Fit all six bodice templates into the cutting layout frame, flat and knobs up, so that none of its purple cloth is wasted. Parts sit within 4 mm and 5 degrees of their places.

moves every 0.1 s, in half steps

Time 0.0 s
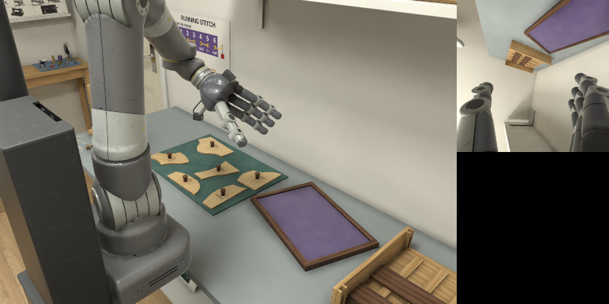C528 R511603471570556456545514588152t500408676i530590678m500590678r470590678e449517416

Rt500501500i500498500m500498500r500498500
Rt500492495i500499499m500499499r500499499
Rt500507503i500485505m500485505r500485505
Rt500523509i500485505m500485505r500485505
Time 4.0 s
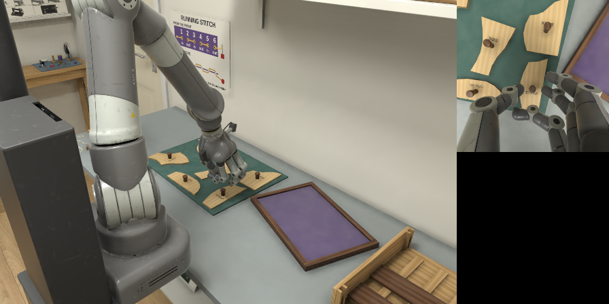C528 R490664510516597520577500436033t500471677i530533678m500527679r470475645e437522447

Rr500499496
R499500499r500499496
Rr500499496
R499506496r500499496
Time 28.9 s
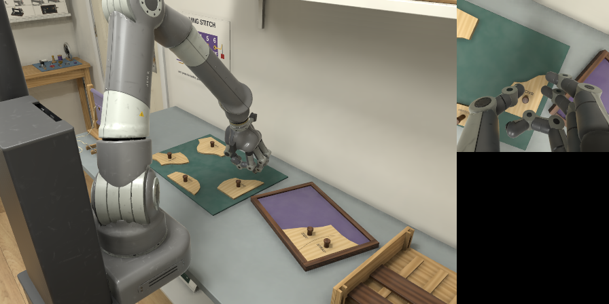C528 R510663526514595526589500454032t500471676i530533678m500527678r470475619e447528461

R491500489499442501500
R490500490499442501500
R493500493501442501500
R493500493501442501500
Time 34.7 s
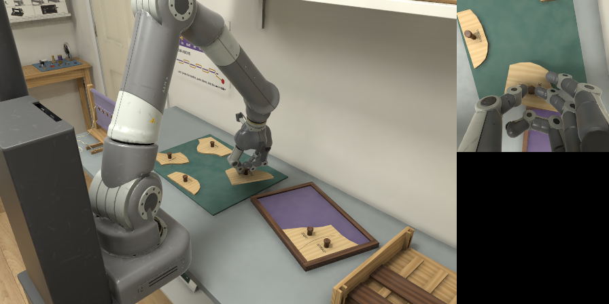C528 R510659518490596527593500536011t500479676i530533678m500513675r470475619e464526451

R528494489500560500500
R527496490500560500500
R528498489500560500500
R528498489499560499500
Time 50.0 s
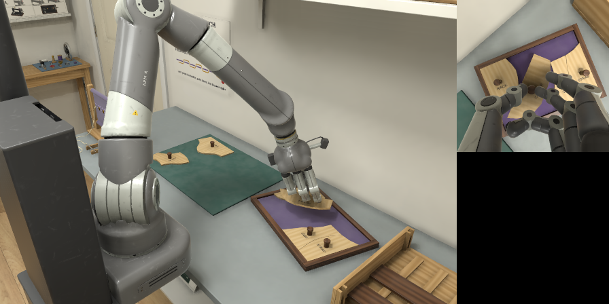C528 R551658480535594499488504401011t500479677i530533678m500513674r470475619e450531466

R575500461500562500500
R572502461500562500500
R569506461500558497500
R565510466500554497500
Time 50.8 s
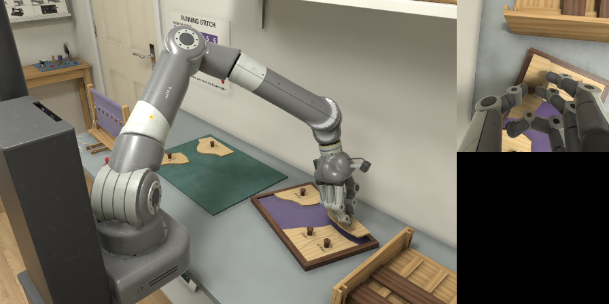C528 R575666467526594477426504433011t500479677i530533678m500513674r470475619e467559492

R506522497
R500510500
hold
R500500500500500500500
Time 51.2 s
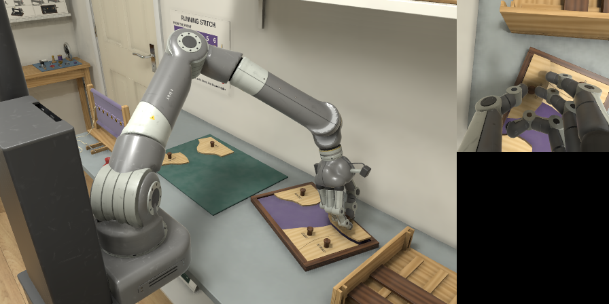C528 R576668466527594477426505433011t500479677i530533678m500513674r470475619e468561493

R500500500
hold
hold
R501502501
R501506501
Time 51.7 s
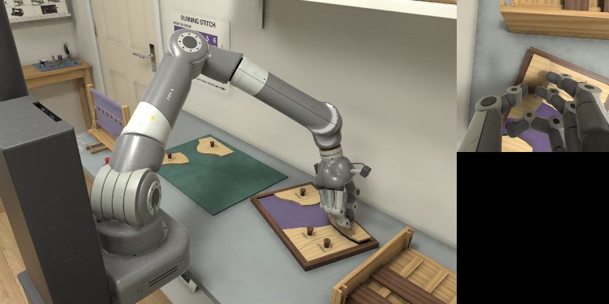C528 R576668467527594477426505433011t500479677i530533678m500513674r470475619e468562493

R501508501
R500508500
R500506500
R500506500
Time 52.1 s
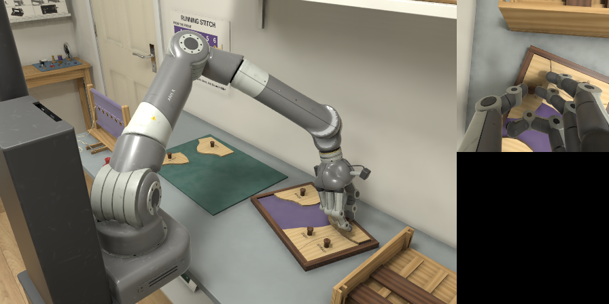C528 R576670467527594477426504433011t500479677i530533678m500513674r470475619e469562493

R501506499
R503506497
R504504496
R504502496
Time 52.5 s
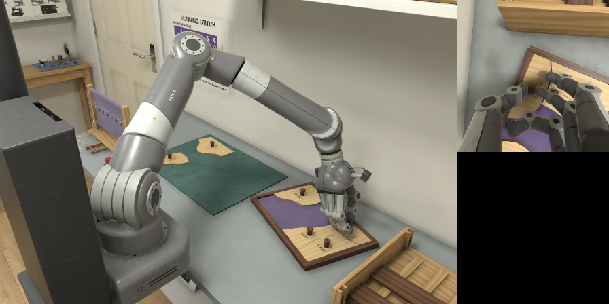C528 R577671466527594477426505433011t500479677i530533678m500513674r470475619e470563493

hold
R501502499
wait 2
Rt500489500m500506499
Rt500488499
Rt500490498m500506499
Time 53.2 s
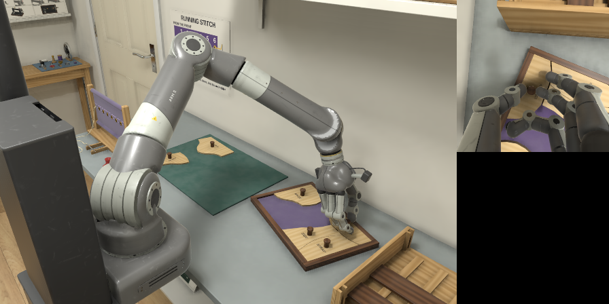C528 R577672466527594477426505433020t500473676i530533678m500517673r470475619e470563493

Rt500491499m500508500
Rt500499500m500510503
Rt500502501m500505503
Rt500504501
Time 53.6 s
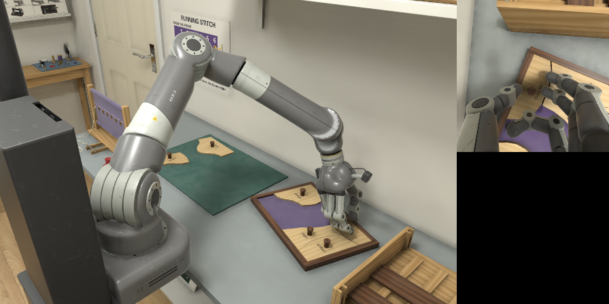C528 R577672466527594477426505433035t500468676i530533678m500527675r470475619e470563493

Rm500500502
Rt500502500m500500502
hold
Rm500500501
hold
R500496500
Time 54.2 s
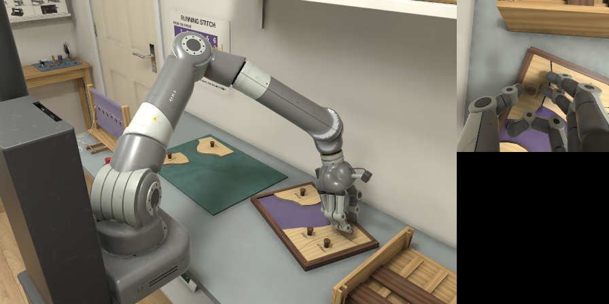C528 R577672466527594477426505433033t500470676i530533678m500527678r470475619e470563493

R500480500
R497464503500498500500
R489456514500488500500
R476458527500476500500
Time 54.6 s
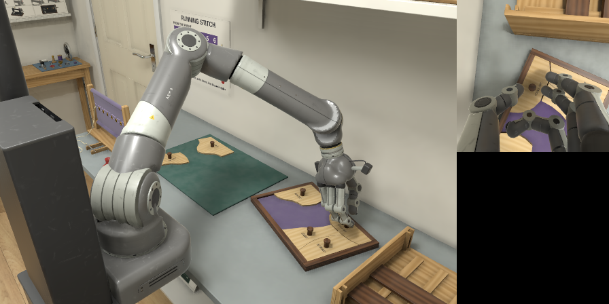C528 R576665467528594478429505430033t500470676i530533678m500527678r470475619e467559491

R465466541500464500500
R455478554499456501500
R448490564499448501500
R444498571500442500500
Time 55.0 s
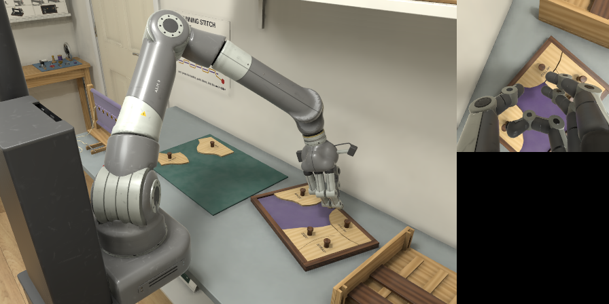C528 R566660479533594488456504410033t500470676i530533678m500527678r470475619e457548485

R441498571500440500500
R440498572499438501500
R441500574499438501500
R444500574500440500500
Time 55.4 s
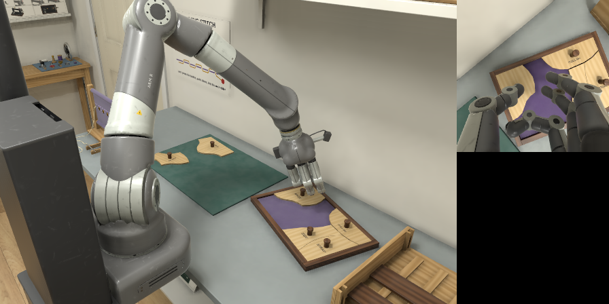C528 R551660498535594505508503400033t500471676i530533678m500527678r470475619e451535471

R442500572501440501500
R441500574501440501500
R444500574500440500500
R444500574499440501500
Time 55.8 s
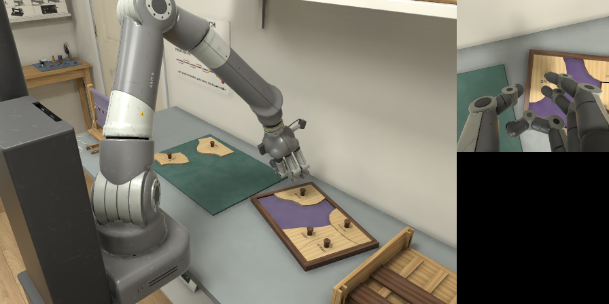C528 R540660513530594518547502412033t500471676i530533678m500527678r470475619e452531465

R444498574500440503500
R444498574501438501500
R445500572501438501500
R445500575501440501500
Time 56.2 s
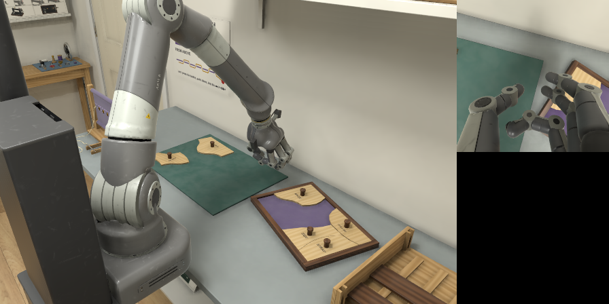C528 R527660529518594529582501443033t500471676i530533678m500527678r470475619e457530461

R444498577501440501500
R444500577500438500500
R445500575500438500500
R447500577501440501500
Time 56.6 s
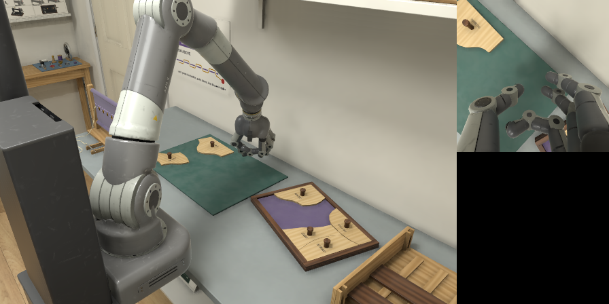C528 R514660546504594534599501487033t500471676i530533678m500527678r470475619e462532464

R445500578501440501500
R444502577501440501500
R444500577501440501500
R447500577500440500500
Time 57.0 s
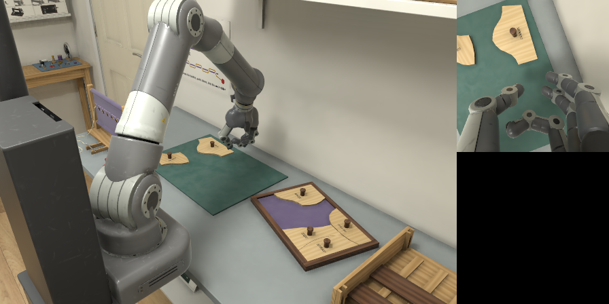C528 R501660564488594532594501534033t500471676i530533678m500527678r470475619e467539472

R445500578500440500500
R444502580501440501500
R447502577501442501500
R448506572503444500500
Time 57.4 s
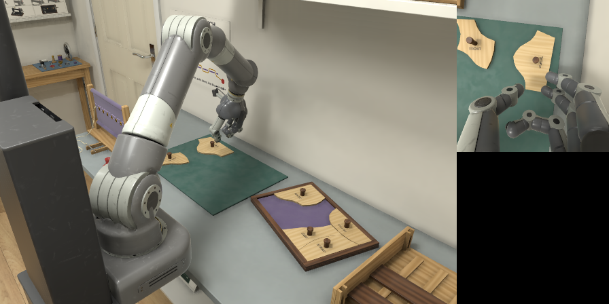C528 R488660581475594523569501572033t500471676i530533678m500527678r470475619e471551483

R455512562503452500500
R464518548501464501500
R476524533500476500500
R487526518501486499500
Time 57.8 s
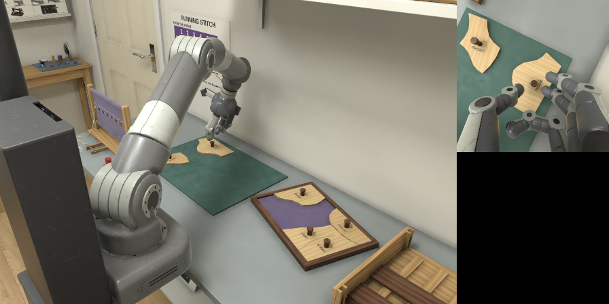C528 R480664592469594514545501589033t500471676i530533678m500527678r470475619e472565493

R494520509503494500500
R499510501
hold
hold
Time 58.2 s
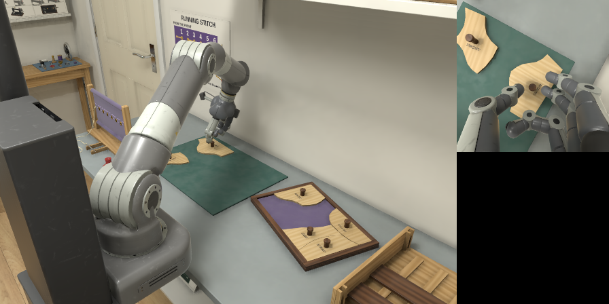C528 R479667593469594514542500591033t500471676i530533678m500527678r470475619e473567495

hold
hold
R499510501
R496520501
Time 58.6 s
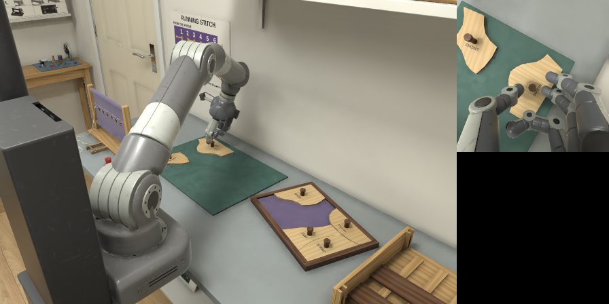C528 R479668593469594515542500591033t500471676i530533678m500527678r470475619e473567495

R497524500
R500522500
R500518500
R500512500
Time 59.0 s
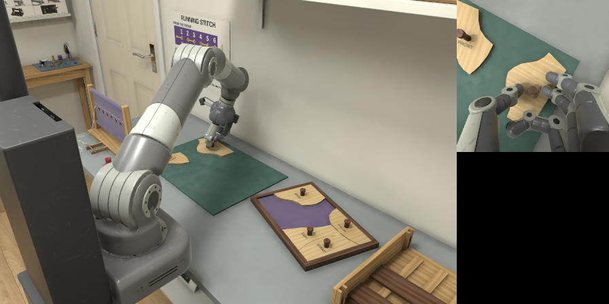C528 R479672593469594515542500591033t500471676i530533678m500527678r470475619e473569496

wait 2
R500500500
hold
Rt500509500m500492501
Rm500486496
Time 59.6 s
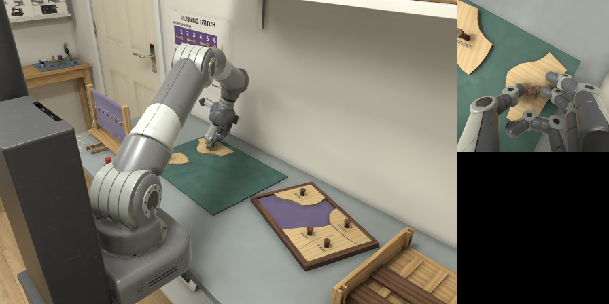C528 R479673593469594515542500591025t500474676i530533678m500523678r470475619e473570496

Rm500486496
Rm500486495
Rm500487494
Rt500504499m500487494
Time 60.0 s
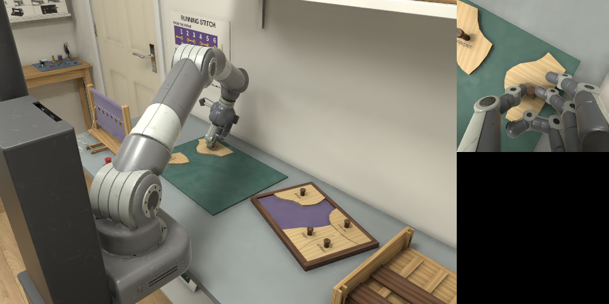C528 R479673593469594515542500591013t500477677i530533678m500513675r470475619e473570496

Rt500506498m500487494
Rt500509497m500487494
Rt500511496
Rt500513495
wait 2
R500490500
R500478500
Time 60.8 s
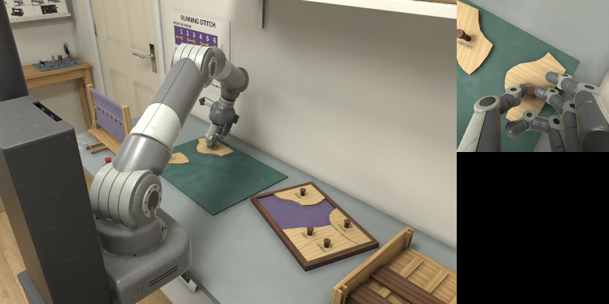C528 R479671593469594515542500591012t500478676i530533678m500513674r470475619e473569496

R500464500
R500460500
R500474500
hold
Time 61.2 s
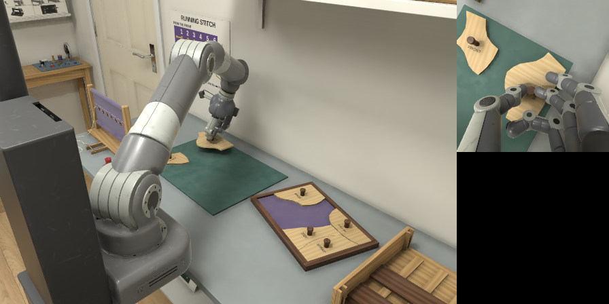C528 R478665593469594515542500591012t500478676i530533678m500513674r470475619e472566494

R501500499
hold
R500498500
hold
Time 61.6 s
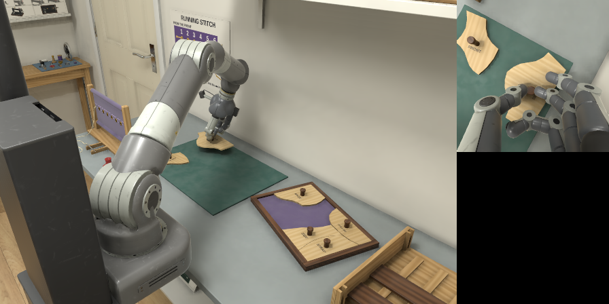C528 R479665593469594515542500591012t500478676i530533678m500513674r470475619e472566494

R501492496500502500500
R506478489500508500500
R513470476500520500500
R517474463500530500500
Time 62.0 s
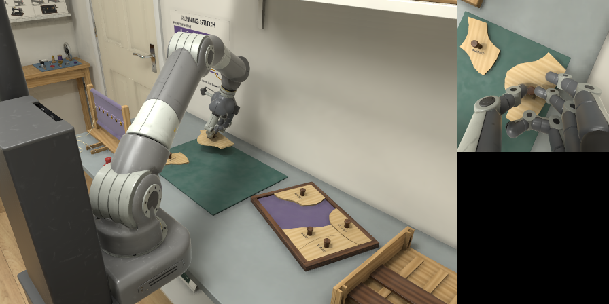C528 R481660588472594519555500584012t500478676i530533678m500513674r470475619e471557489

R522482452500540500500e481434456
R528488440500550500500
R532492433500558500500
R534494429499560501500
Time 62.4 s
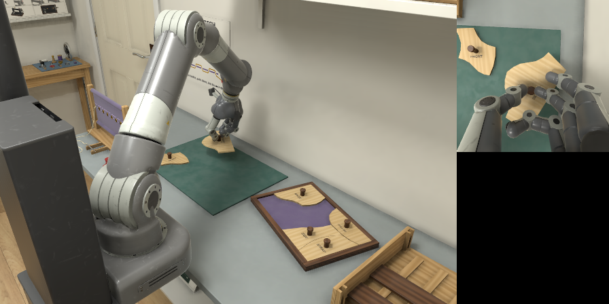C528 R488658574481594529585500553012t500478676i530533678m500513674r470475619e466543477

R532498431499560501500
R531500432499560499500
R531500432499560499500
R531498432499560499500
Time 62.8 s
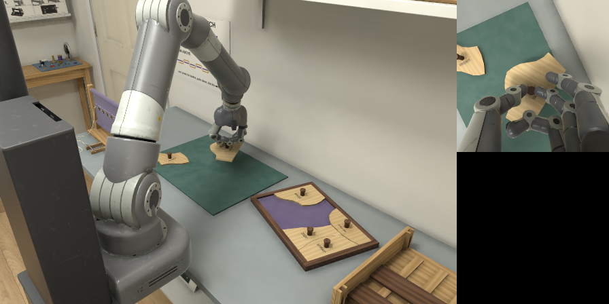C528 R495659561495594534599500515012t500478676i530533678m500513674r470475619e461535470

R532500431497560500500
R531500432497560500500
R531500435499560499500
R531500435499560499500
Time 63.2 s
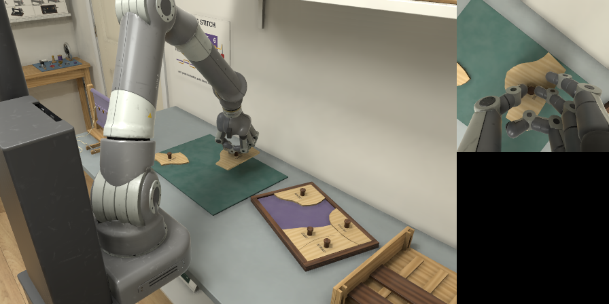C528 R502659546510594533595501468012t500478676i530533678m500513674r470475619e453530463

R532500436499560499500
R532500436499560499500
R532498436499560499500
R532498436499560499500
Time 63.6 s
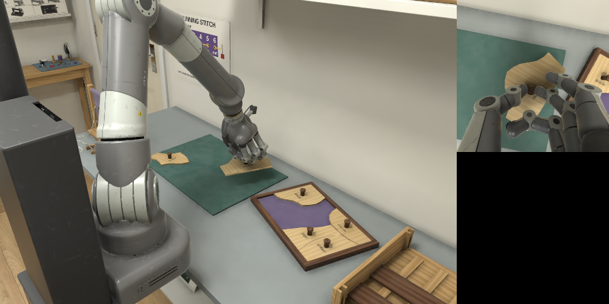C528 R510658531524594525570501429012t500478676i530533678m500513674r470475619e444528461

R532500436497560500500
R534502438497560500500
R534500438499560499500
R534500438499560499500
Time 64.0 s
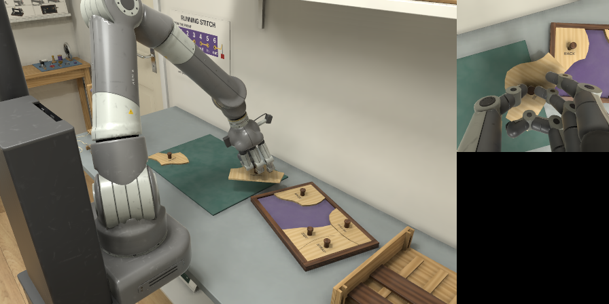C528 R517659517532594512531502405012t500478676i530533678m500513674r470475619e435530463

R534500438497560500500
R535500439497560500500
R536500438497560500500
R536500438497562500500
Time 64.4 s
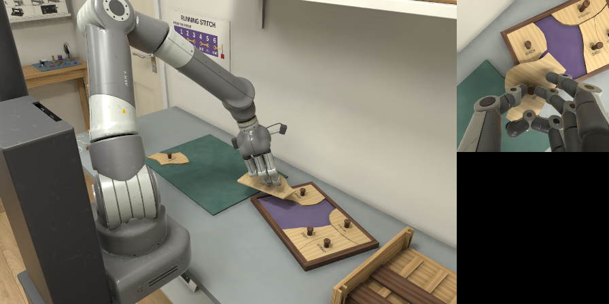C528 R525659502533594496484501401012t500478676i530533678m500513674r470475619e428536471

R536504440499560499500
R534508443499554499500
R529516448497548500500
R525524457497540500500
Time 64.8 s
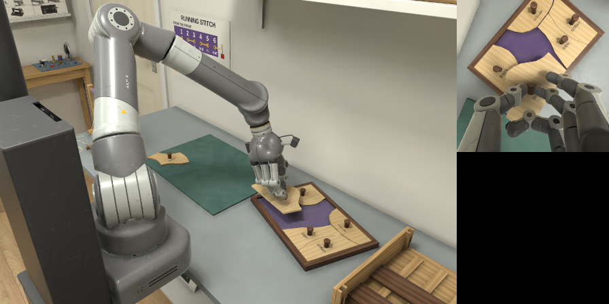C528 R532661490529594482446501416012t500478676i530533678m500513674r470475619e429545482

R517530472499528499500
R508532483500516500500
R504526490500508500500
R503516497
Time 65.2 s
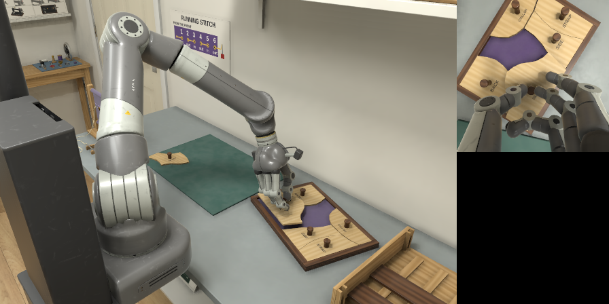C528 R534668486527594479437500423012t500478676i530533678m500513674r470475619e432551488

R500506500
hold
hold
R497502497
R497504494501500499500
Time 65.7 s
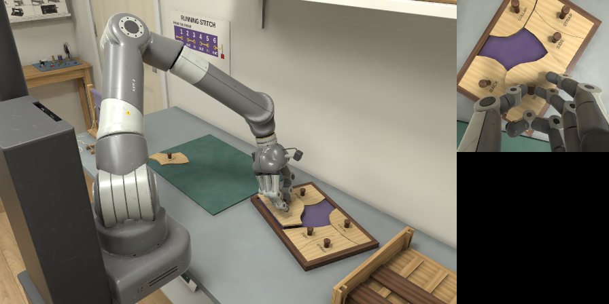C528 R534668486527594479437501422012t500478676i530533678m500513674r470475619e432551489

R500506497
R500506500
R500508500
R500508500
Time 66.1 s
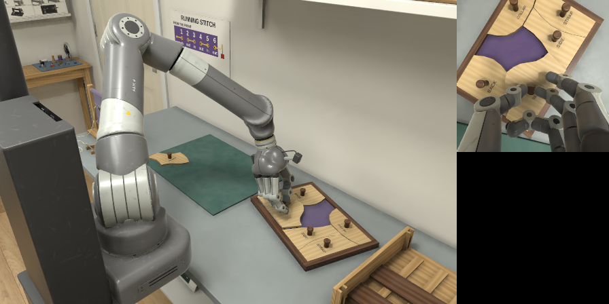C528 R534670486527594479437501422012t500478676i530533678m500513674r470475619e433551489

R500506500
R499506501
R496504501
R496502501
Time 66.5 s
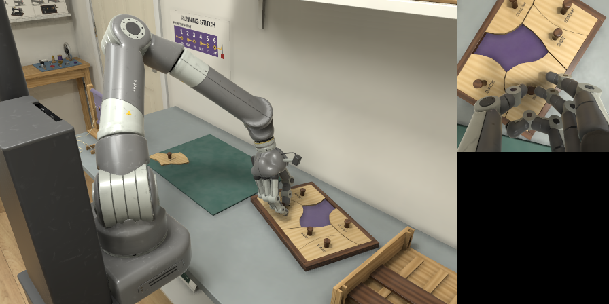C528 R533671486527594479437501422012t500478676i530533678m500513674r470475619e433552490

hold
hold
Rt500487500m500506499
Rt500488499
Rt500489498m500506499
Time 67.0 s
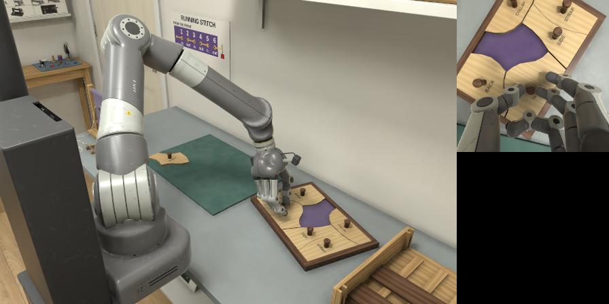C528 R533671486527594479437501422021t500471676i530533678m500516673r470475619e433552490

R500500500t500494500m500509501
Rt500501501m500510503
Rt500504501m500507503
Rm500503503
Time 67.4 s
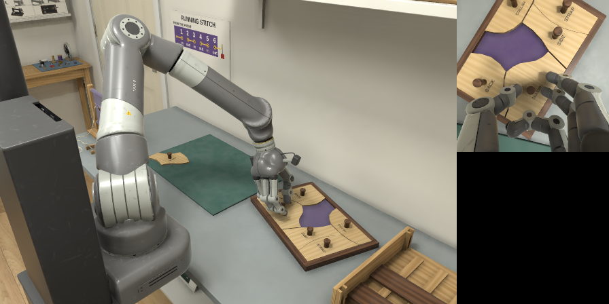C528 R533671486527594479437501422035t500468676i530533678m500526676r470475619e432552490

Rt500503500
Rt500502500
Rm500500501
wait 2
R500482500
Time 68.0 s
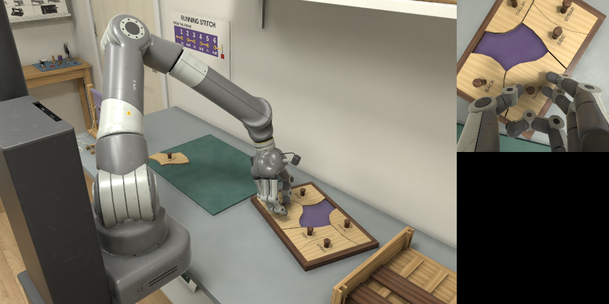C528 R533671486527594479437501422033t500471676i530533678m500527678r470475619e432552490

R497464503500498500500
R486456511500490500500
R473456521500478500500
R459466533499466499500
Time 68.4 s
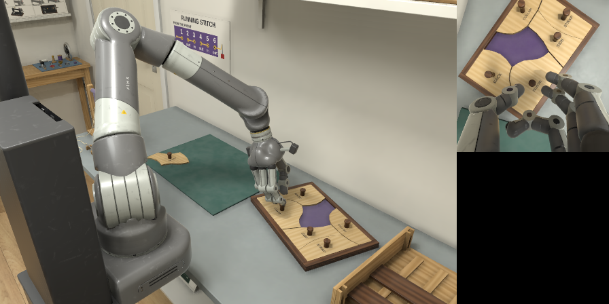C528 R530662489529594482444502417033t500471676i530533678m500527678r470475619e427546484

R447480543499458499500
R437490556499450499500
R430496560499444499500
R427500560499442499500
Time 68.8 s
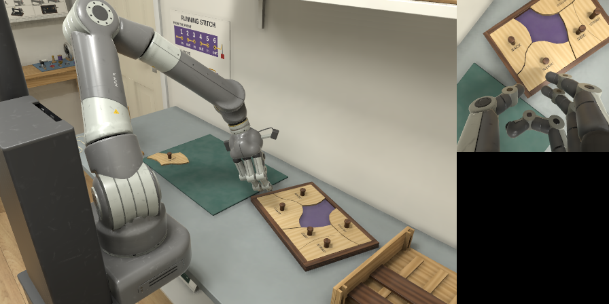C528 R517659500535593494479501402033t500471676i530533678m500527678r470475619e418539472

R428500561499442499500
R428500561499442499500
R428500561501440499500
R430500560501440499500
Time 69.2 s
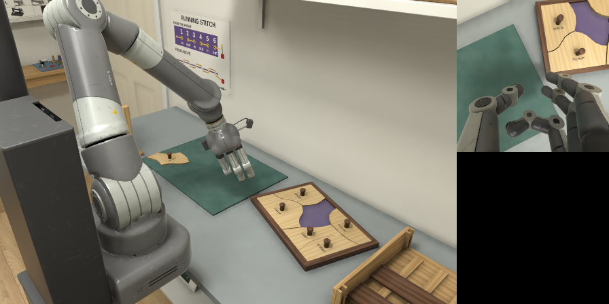C528 R500659515536593510525500403032t500471676i530533678m500527678r470475619e415532461

R431500558501442499500
R430500563501442499500
R431500561503442500500
R431500561501442501500
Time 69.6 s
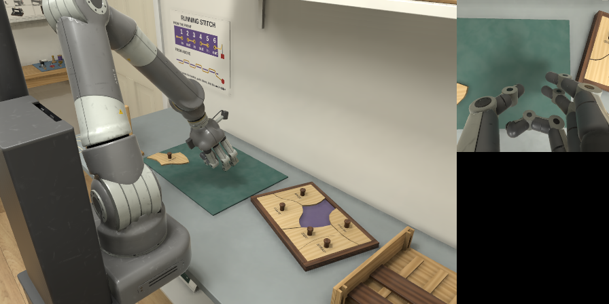C528 R484660528530592525565500424032t500471676i530533678m500527678r470475619e421527455

R432498563501440501500
R431498564503440500500
R432498563503440500500
R432500563503440500500
